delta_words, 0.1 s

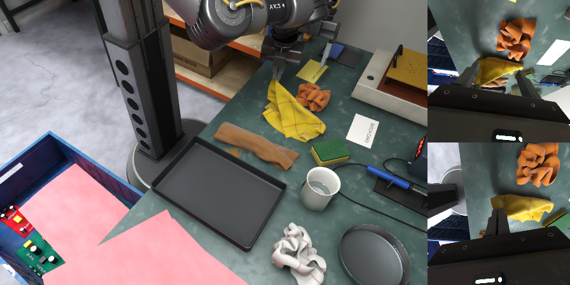R 194 598 724, 5 99 13, 95 0 -31, 2. L 301 588 789, -15 92 -36, 82 -9 -57, 80. Base. Camera 741, 0 79 61, 100 0 0

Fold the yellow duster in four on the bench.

R right 1 up 21 near 8 cw 2 tipleft 1 close 2 L right 0 B500500500
